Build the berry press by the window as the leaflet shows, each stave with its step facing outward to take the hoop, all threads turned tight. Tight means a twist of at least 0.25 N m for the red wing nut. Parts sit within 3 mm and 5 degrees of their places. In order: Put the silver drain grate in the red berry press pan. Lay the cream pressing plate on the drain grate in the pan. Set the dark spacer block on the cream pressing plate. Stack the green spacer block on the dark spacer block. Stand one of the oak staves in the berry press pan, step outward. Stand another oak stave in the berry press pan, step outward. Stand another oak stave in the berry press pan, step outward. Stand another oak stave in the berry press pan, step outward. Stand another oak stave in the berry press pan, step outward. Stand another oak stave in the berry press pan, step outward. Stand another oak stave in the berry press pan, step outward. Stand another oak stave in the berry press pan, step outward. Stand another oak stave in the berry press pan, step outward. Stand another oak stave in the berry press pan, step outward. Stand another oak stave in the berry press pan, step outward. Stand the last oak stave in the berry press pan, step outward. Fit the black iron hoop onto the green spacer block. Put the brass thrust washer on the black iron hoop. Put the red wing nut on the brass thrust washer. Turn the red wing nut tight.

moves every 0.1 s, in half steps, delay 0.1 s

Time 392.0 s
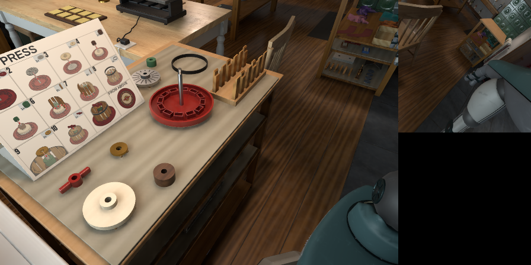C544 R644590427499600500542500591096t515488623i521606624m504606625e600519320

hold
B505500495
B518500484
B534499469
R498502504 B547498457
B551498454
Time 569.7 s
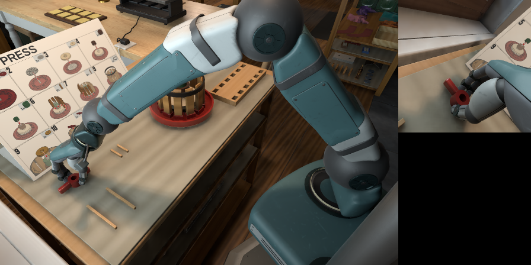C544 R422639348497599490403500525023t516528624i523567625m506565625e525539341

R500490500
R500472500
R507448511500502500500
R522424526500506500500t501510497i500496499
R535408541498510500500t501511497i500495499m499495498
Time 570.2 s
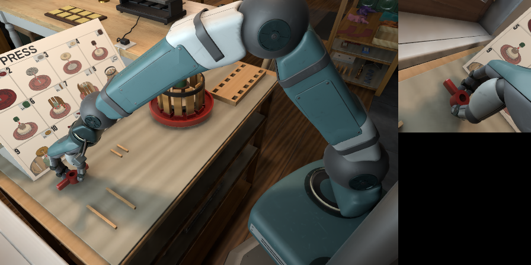C544 R423632349497599490403500526023t515528624i523567625m507565625e530535341

R542402549498512500500t501513497i499494499m499494498
R542404553498514500500t501512497
R542404555498514500500
R546408558500514500500
R550412562500514500500
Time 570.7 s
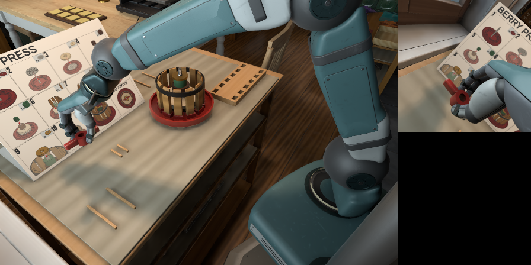C544 R432609361495599489407500536022t515529624i523567625m506565625e544527342

R555422570500516500500
R560438579500518500500
R568458585500520498500
R572478590500522498500
R573490594500522500500
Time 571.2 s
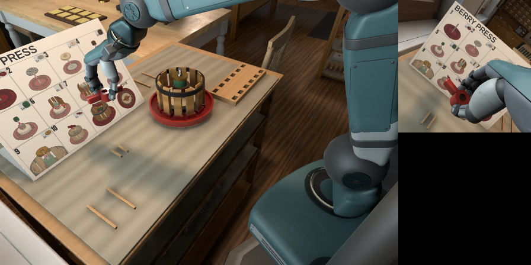C544 R447591379494599489413500550022t515529624i523567625m506565625e558522342

R575498596500524500500
R575502596500524498500
R575506596502522498500
R575510596502522498500
R577514596502524498500
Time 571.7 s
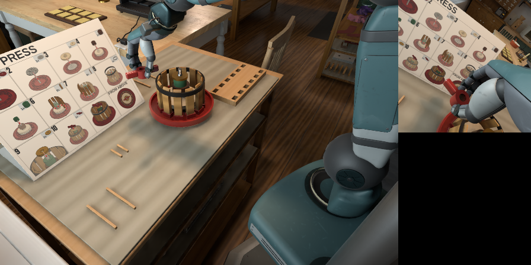C544 R468591405492599492427500569022t515529624i523567625m506565625e567520343

R575516594502522498500
R571518592502522498500
R559522575502518498500
R538528549502512500500
R518524523
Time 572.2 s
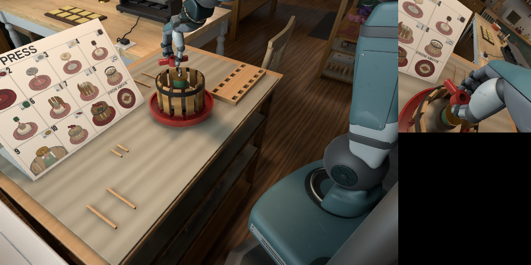C544 R483595424491599494440500580022t515529624i523567625m506565625e568520346

R507512509
R504502504
hold
hold
hold
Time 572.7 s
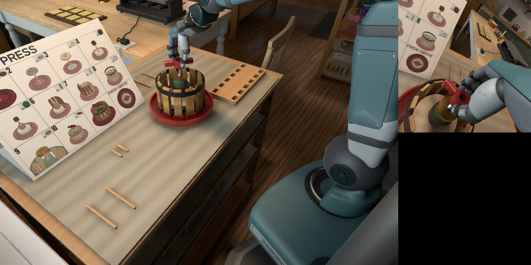C544 R486598427491599495442499581022t515529624i523567625m506565625e568520347

R502506500
R502512498
R502514498
R500514500
R500514500t500511497i499493498
R500514500
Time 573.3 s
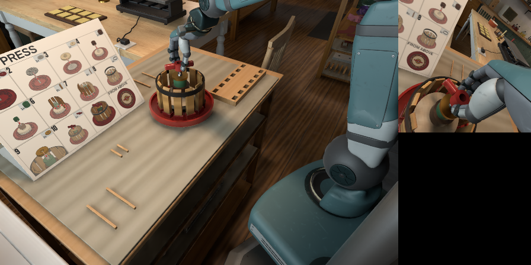C544 R486601427491599495442499581022t515529624i523567625m506565625e567520348

R502508500
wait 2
R500504500t500506498i500497499m500498499
Rt499500500i500499500m500500501
Rt500498500i500502500m500502500
Rt500496500i500504500m500504500
Rt500489500i500511500m500512500
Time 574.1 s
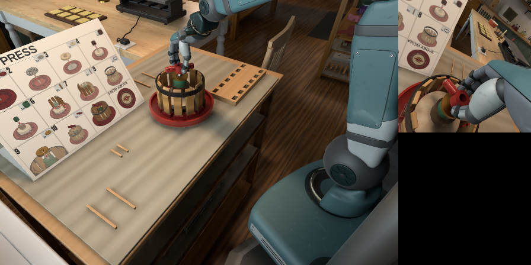C544 R486603427491599495442499582025t514526624i523567625m506565625e567521348

Rt501487500i500513500m500515500
Rt501491500i500508500m500510500
hold
hold
hold
hold
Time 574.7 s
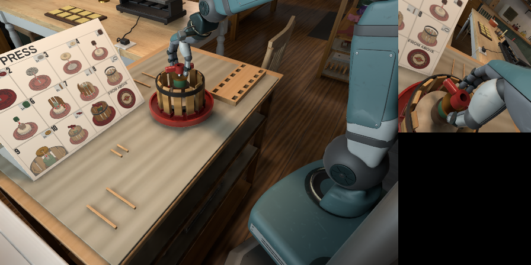C544 R486603427491599495442499581050t515514624i523579625m506579625e567521348

hold
R500484500t500496500i500504500m501504500
R502470504500500498500
R505466518504494494500
R510474533507490490500
R509484539509488489500
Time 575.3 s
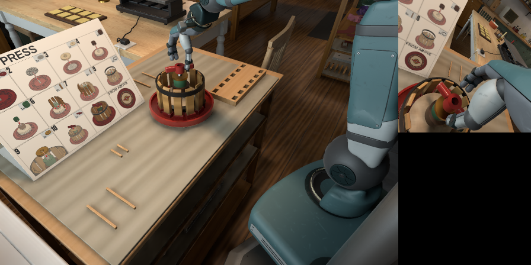C544 R487597431495600497439499579057t515511624i523583625m507583625e567521349

R509490535507488490500
R506496521504494494500
R503500508502498498500
hold
hold
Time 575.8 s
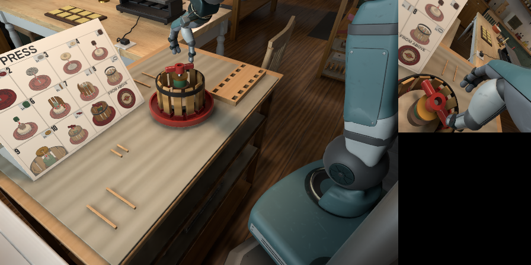C544 R488596435500600500435500576057t515511624i523583625m507583625e566521351

Ri500501500
Rt516508501i501511500m500505501
Rt541528494i502529495m499518502
Rt553552479i502546483m499544496
Rt538568461i502546475m498558482
Rt498571454i501528481m498544480
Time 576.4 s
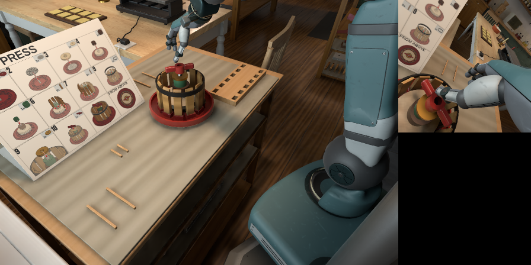C544 R488596435500600500435500576058t565545614i526620616m506615626e566521351

Rt485547467i501512490m499521486
Rt488519487i500505494m499510491
Rt496500501i497493507m499498501
Rt498486510i491464524m499461518
Rt488472513i491430528m500412506
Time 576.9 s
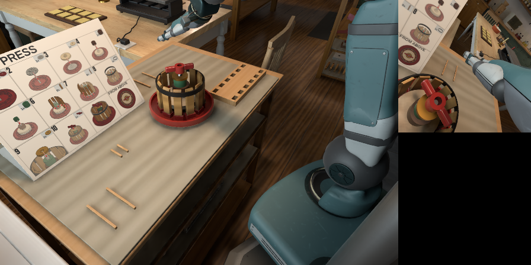C544 R488596435500600500435499576027t560600577i525637604m504646609e566521351

Rt477460508i495421516m502406469
Rt468458496i499442501m503438450
Rt476471492i500471496
Rt486484494
Rt493492498i500496499m500499496
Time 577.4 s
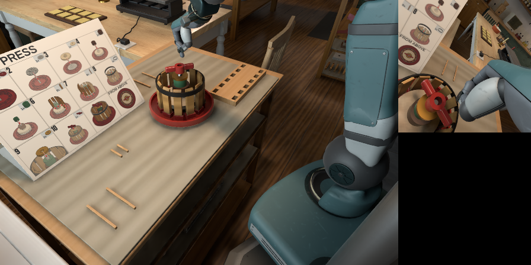C544 R488596435500600500435499576000t525548582i517551626m506544576e566521351

Rt497497498i501496499
R500510500t498498499i500498499
R500522500t499499499
R500528500t499499500
R502526498
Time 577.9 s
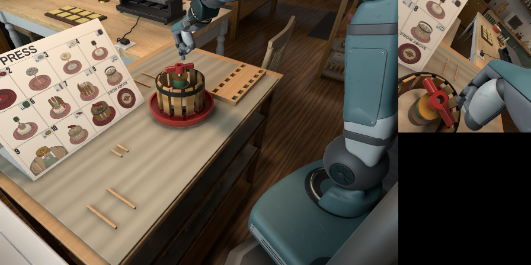C544 R488600435500600500435500576000t521544580i517546624m506543575e565521352

R515516493
R525508482500502500500i500502501
R529500464500500500500
R526500454500498500500
R515500465
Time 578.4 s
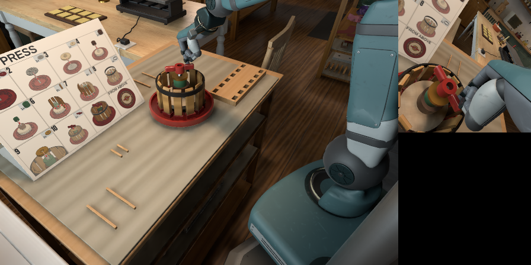C544 R494602429500600501435499576000t521544580i517549625m506543575e570520346

R505500486
Ri500498499
R500500500
R498500494500498500500
R486500473500492500500
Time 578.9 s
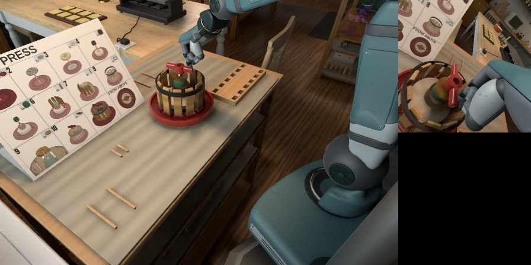C544 R494602427500600501434499575000t521544580i517546624m506543575e571519345

R471500454500488500500
R451500458500486500500
R435502481500488500500
R433502513500492500500
R443502538500498500500i499505502
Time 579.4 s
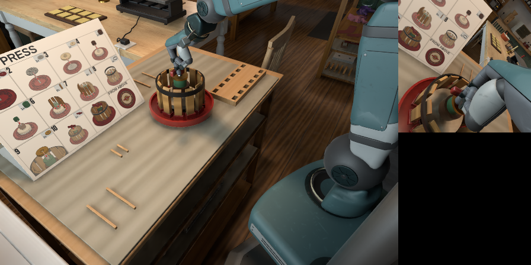C544 R482602421500600501427499568000t521544580i518544623m506543575e566520347

R472500556500506500500i499506502
R501502566500510500500i499504501
R534500557500512500500i499504501
R555500538500514500500i499504501
R566500507502512502500
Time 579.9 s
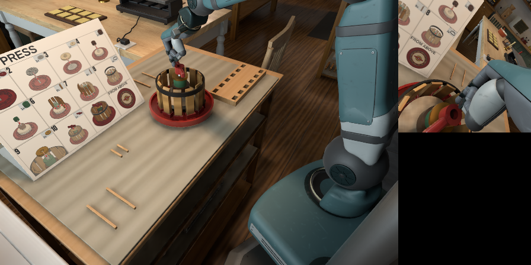C544 R482603434500600500432500573000t521544580i517546624m506543575e561523354

R566502479i499505501
R548500453500500500500i499505501
R523500438498494498500i499505501
R489502437498488498500i499503501
R462502447500486500500
